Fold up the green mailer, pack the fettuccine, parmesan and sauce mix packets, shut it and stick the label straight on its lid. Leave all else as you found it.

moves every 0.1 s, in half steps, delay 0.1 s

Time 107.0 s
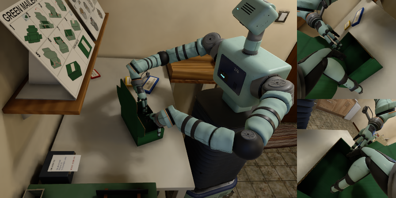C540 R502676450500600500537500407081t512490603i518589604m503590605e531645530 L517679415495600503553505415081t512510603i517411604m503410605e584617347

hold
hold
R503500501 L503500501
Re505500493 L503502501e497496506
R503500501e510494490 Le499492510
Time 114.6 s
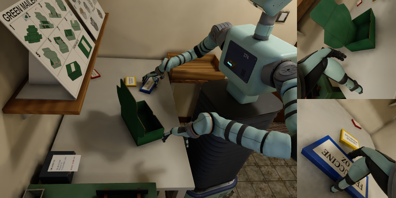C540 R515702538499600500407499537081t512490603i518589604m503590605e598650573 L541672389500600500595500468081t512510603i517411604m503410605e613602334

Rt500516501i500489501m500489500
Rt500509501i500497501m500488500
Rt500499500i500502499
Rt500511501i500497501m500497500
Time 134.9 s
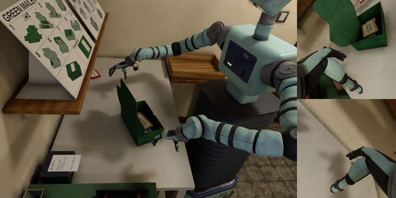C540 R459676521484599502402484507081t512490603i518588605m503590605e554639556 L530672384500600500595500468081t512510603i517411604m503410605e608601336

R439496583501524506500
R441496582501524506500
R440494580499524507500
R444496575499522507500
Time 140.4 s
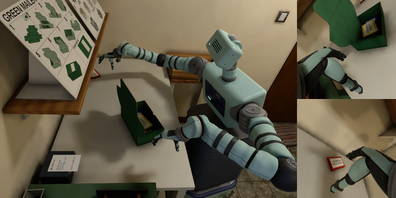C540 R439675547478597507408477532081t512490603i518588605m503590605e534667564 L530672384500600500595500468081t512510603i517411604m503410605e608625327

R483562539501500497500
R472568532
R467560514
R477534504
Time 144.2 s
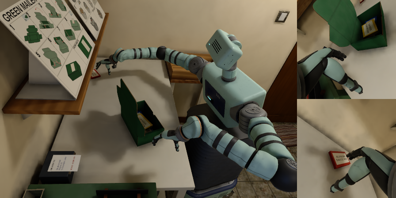C540 R432691554479598507408478532081t512490603i518588605m503590605e534655567 L530672384500600500595500468081t512510603i517411604m503410605e608625327

Rt550553487i503522487m500522494
Rt539573470i504524482m501531486
Rt503575460i503517486m501524486
hold
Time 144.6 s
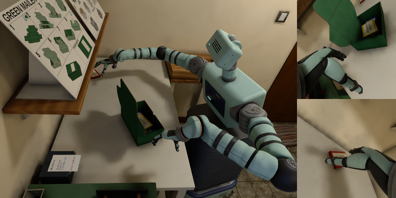C540 R432691554479598507408478532053t568548585i521611592m503617596e534655567 L530672384500600500595500468081t512510603i517411604m503410605e608625327

Rt481525486i501505494m500507493
Ri500503496m500504496
Rt494504499i500502498
R504514500m500502499
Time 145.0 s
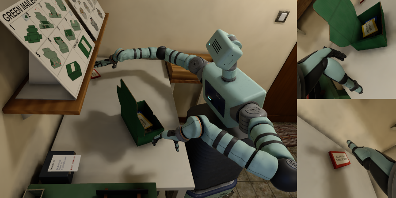C540 R432691554479598507408478532023t550585563i522616586m504626588e534655567 L530672384500600500595500468081t512510603i517411604m503410605e608625327

R504538500i501504495
R503550501m500501499
R502552499501500502500
R503548498i499500500
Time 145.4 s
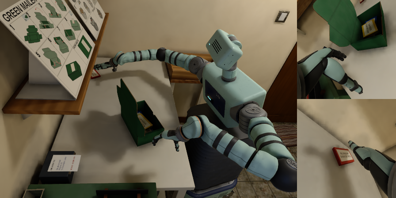C540 R432700554479598507408478532023t547587563i523618584m504628586e534660566 L530672384500600500595500468081t512510603i517411604m503410605e608625327

R503540501
R503528501
R503518501i500500499
R503514498
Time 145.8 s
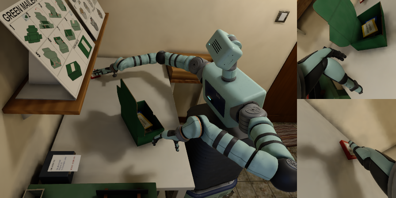C540 R432709554479597508408478532023t547587563i521618585m504628586e534663565 L530672384500600500595500468081t512510603i517411604m503410605e608625327

R503514498i501503496
R512512498
R524508498i502501498
R538504499i502500499m500498502
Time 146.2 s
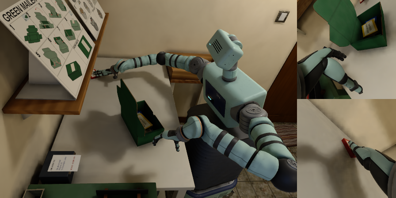C540 R434711553477597508408476532026t547587563i522621580m504631582e536664567 L530672384500600500595500468081t512510603i517411604m503410605e608625327

R551500496i501497502m500498503
R560500496i500499500m499496505
R562502495i500497502
R562502495i500499499e526470526
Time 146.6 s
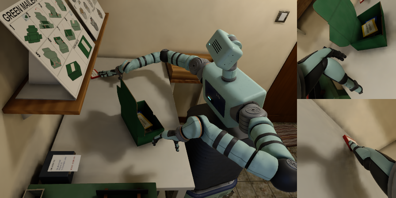C540 R444711553477597508408476532026t547587563i523622580m504629585e544660574 L530672384500600500595500468081t512510603i517411604m503410605e608625327

R560498496i500499499m501500500
R560496496i499500499m500501499
R562494495m500501499
R562496495
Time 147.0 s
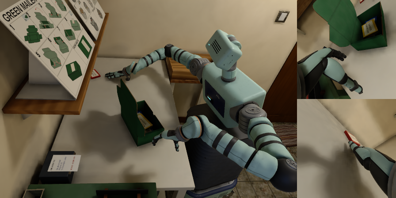C540 R457712551478597508408477532023t547587563i522618585m504629586e550652580 L530672384500600500595500468081t512510603i517411604m503410605e608625327

R560494496i500503496
R542474497
R518450499
R506436499
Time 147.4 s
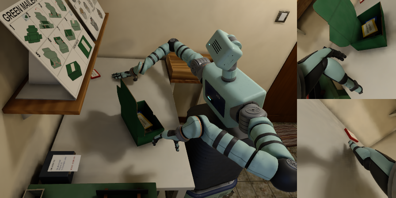C540 R467708551478597508408477532024t547587563i522618585m503629586e554640581 L530672384500600500595500468081t512510603i517411604m503410605e608625327

R503432498
R503432498
R503434501
R504454502
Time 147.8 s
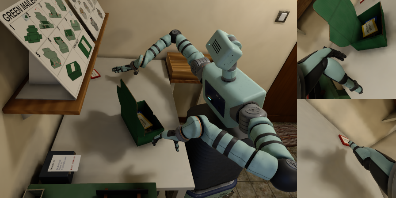C540 R467694550479597508408477532024t547587563i522618585m503629586e554621576 L530672384500600500595500468081t512510603i517411604m503410605e608625327

hold
hold
hold
hold
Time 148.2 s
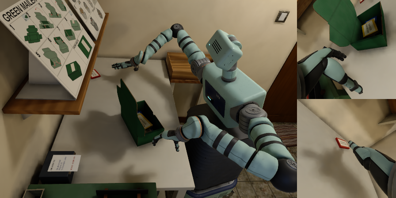C540 R467691550479597508408477532024t547587563i522618585m503629586e554617575 L530672384500600500595500468081t512510603i517411604m503410605e608625327

R504494500
Rt501499500i500502498
Rt513488507i499496504m500496504
Rt519465522i498485513m500488511
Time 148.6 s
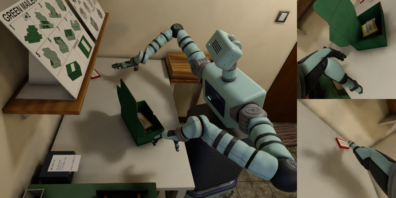C540 R467691550479597508408477532024t547587563i522618584m503629586e554617575 L530672384500600500595500468081t512510603i517411604m503410605e608625327

Rt505441535i497476517m500474516
Rt472425536i497477515m500471515
Rt454434521i498484508m500474508
Rt461459507m500485503
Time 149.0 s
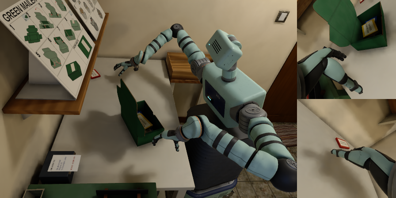C540 R467691550479597508408477532064t548521603i519594602m504600603e554617575 L530672384500600500595500468081t512510603i517411604m503410605e608625327

Rt479478498m500493501
hold
Rt493496498
R499496503500496500500
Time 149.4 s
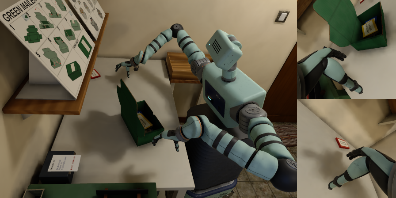C540 R467691550479597508408477532081t518490604i518589604m504590605e554617575 L530672384500600500595500468081t512510603i517411604m503410605e608625327

R490496506500482496500
R481496511501468493500t499499500
R479494512502464492500
R478494510502464492500
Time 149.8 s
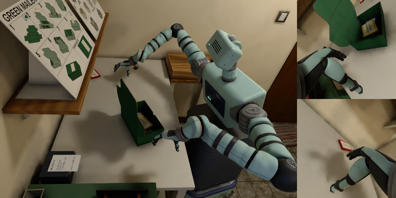C540 R463691552482598505403481516081t513489603i518589604m504590605e554617575 L530672384500600500595500468081t512510603i517411604m503410605e608625327

R478492510501464493500
R477494513501466493500
R477494513502466492500
R480496509502464492500
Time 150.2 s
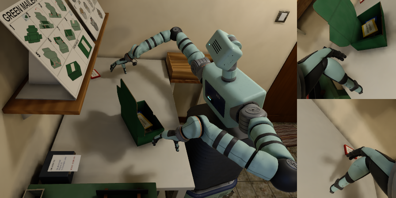C540 R458690553487599502401487494081t513489603i518589604m504590605e554627578 L530672384500600500595500468081t512510603i517411604m503410605e608625327

R479496507502462492500
R476496507502464492500
R476496507501464493500
R477496508501464493500
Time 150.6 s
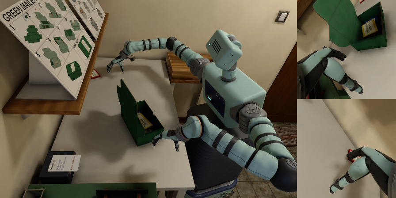C540 R452690556494600500407495463081t513489603i518589604m504590605e547647578 L530672384500600500595500468081t512510603i517411604m503410605e608625327

R477496508502464492500
R481494504503470494500
hold
R502496499503496501500
